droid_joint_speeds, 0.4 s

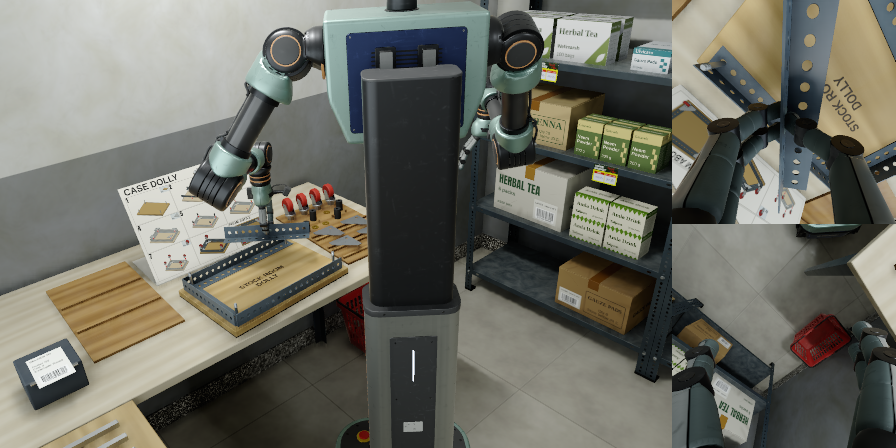R joints 20 10 90 10 -109 -90, 514 -300 221, 0 0 -100, 0 100 0, 126, tips 0 -75 146, 12 74 147, -12 74 147. L joints -21 34 110 32 -86 12, 318 375 128, 0 0 -100, -100 -1 0, 0, tips 0 7 145, 12 -5 146, -12 -5 146. Torso joints 917. Base. Camera -1157 120 895, 89 3 -46, 0 -100 -6

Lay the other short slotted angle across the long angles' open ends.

[0.00, 0.00, 0.00, 0.00, 0.00, 0.00, 0.00, 0.000, 0.000, 0.000, 0.000, 0.000, 0.000, 0.000, 0.000, 0.000, 0.12, -0.81, 0.14, -0.73, -0.36, -1.63, 1.00, 0.000, 0.000, 0.000, 0.000, 0.000, 0.000, 0.000, 0.000, 0.000, 0.000, 0.000, 0.000, 0.000]
